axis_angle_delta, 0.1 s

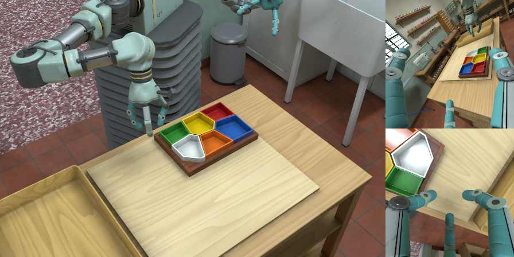R 314 -457 167, 20 -18 -96, -44 -90 8, 53, tips 0 -35 146, 29 17 147, -29 17 147. L 439 92 296, 11 -99 -7, -99 -10 -12, 142, tips 0 82 147, 71 -41 147, -71 -41 147. Base. Camera 858 -1209 1038, -34 64 -69, 88 47 0

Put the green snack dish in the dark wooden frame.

right position: -0.1 -5.3 3.0; rotation: -0.81 -0.59 -0.04 12.3; gripper: 5.3; thumb: 0.0 0.0 0.0; index: 0.1 0.0 0.0; middle: -0.1 0.0 0.0
left position: 0.0 0.0 0.0
base: 0.0 0.0 0.0
